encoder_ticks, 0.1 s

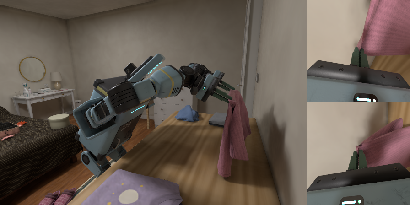R joints 150 27 -94 91 -122 72 -20, 689 -114 1166, 89 0 -46, -46 0 -89, 5. L joints 146 26 -89 88 55 -74 -23, 697 113 1170, 88 0 -47, -47 0 -88, 3. Torso joints 332. Base. Camera 710 -871 1333, -42 87 -24, 90 43 -4
3754,2357,975,3084,656,2865,1823,5,3713,2342,1034,3053,2678,1201,1790,3,332,0,0,2048

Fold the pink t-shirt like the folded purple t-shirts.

3755,2358,976,3086,656,2865,1823,0,3713,2341,1034,3053,2677,1199,1792,1,332,-6,-28,2047
